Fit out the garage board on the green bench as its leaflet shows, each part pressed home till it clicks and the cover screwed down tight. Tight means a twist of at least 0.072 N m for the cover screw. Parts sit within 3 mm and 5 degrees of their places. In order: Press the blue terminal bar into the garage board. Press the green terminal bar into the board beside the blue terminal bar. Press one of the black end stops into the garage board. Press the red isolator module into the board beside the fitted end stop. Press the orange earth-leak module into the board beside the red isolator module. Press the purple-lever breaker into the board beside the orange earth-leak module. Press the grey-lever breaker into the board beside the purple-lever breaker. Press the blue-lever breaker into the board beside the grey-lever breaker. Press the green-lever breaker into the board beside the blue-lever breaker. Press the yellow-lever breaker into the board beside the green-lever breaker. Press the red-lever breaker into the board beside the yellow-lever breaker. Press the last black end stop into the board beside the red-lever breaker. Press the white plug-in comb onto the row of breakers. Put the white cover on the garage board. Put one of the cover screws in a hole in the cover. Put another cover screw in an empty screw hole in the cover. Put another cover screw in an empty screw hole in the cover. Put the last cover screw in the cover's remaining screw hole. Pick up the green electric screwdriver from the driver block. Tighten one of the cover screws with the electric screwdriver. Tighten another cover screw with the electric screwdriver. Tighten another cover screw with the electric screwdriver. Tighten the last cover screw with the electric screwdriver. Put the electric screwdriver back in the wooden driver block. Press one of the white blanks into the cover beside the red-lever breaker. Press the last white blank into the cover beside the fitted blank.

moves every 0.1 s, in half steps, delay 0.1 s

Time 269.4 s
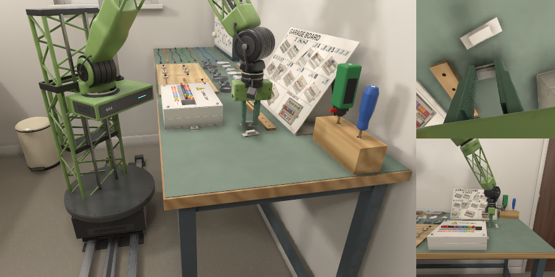C527 R531591454500600500401500488027e464446506

R438418518500496500500
R410434526
R391456532502496501500
R384476533502496501500
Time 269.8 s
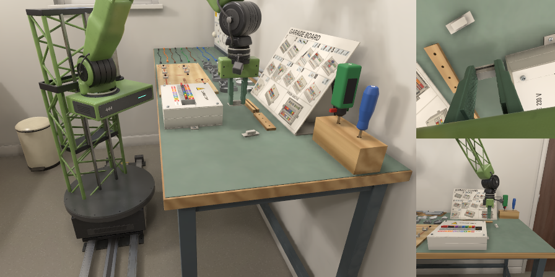C527 R516575458500600499401500486027e448432514

R386490534501496503500
R393494532499496502500
R412504526
R434512519500498500500
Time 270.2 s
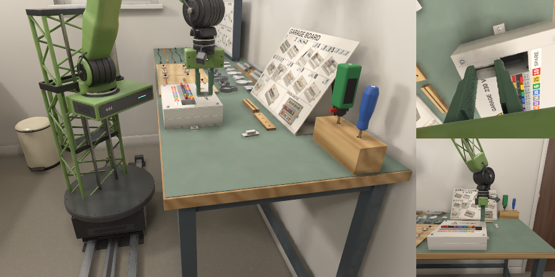C527 R492573466500600499402500483027e434423519

R464518511
R485518505
R497514501
hold
